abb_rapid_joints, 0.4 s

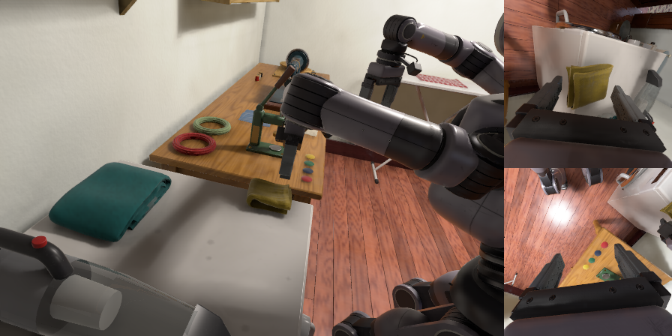R joints 112 -5 -85 71 -70 100 -102, 398 65 211, 0 0 -100, 0 100 0, 94. L joints 107 46 -117 95 100 -110 90, 388 357 61, -41 41 -81, -58 57 58, 92. Torso joints 318. Camera -130 840 463, 70 -51 -50, -52 -84 12
T_ROB_R: MoveAbsJ [112.3,-4.6,-84.7,70.9,-69.9,100.1,-101.6], vmax, fine, tool0;
T_ROB_R: g_MoveTo 94.0;
T_ROB_L: MoveAbsJ [106.9,46.2,-116.9,95.1,100.4,-110.3,90.2], vmax, fine, tool0;
T_ROB_L: g_MoveTo 92.1;
Set_torso [317.7];

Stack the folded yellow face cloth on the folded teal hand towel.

T_ROB_R: MoveAbsJ [112.4,-4.6,-84.6,70.9,-69.9,100.2,-101.6], vmax, fine, tool0;
T_ROB_L: MoveAbsJ [102.1,34.9,-124.7,84.5,102.0,-111.4,88.4], vmax, fine, tool0;
